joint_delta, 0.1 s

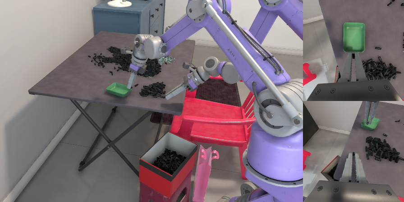R joints -13 51 158 41 50 120, 512 82 706, 43 63 -65, 82 -58 -1, 7. L joints -1 55 121 -10 66 -141, 665 197 720, 28 14 -95, 57 -82 4, 9. Torso joints 286. Camera -298 734 1328, 70 -48 -53, -55 -83 3

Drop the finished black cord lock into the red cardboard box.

R500500500500500500493 L506492494557559520491
